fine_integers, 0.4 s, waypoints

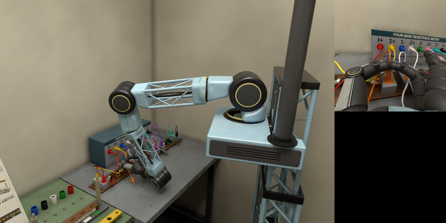R 665 -200 91, 87 -50 1, -50 -86 6, 0, tips 0 -13 159, 30 96 176, 0 7 162, -30 95 176. Base. Camera 78 1042 832, 26 -91 -32, -96 -28 1
66503,-19965,9052,19074,-4444,18989,0,0,-1263,15895,3034,9569,17571,0,720,16156,-3034,9481,17571,0,0,0

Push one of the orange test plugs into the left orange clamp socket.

65592,-19865,8724,19108,-4400,18967,25,0,1015,14129,3034,9510,17625,0,-2715,13181,-3034,9481,17671,1,0,2
